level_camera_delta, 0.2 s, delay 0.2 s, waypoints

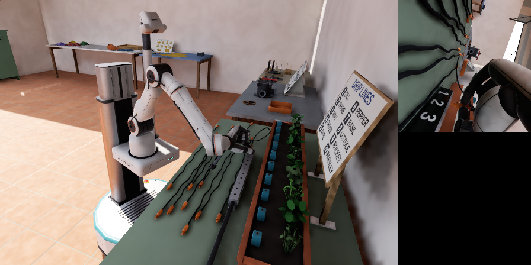R 282 553 1016, 91 37 17, -15 -9 98, 0, tips 24 51 155, 28 76 158, 9 64 89, -14 61 79, -31 59 72. Base. Camera 1420, 1 43 90, 100 -3 0

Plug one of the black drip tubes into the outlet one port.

R500506500500500501500t501513494i501488493m500499500r500500500l501499501 B500500500
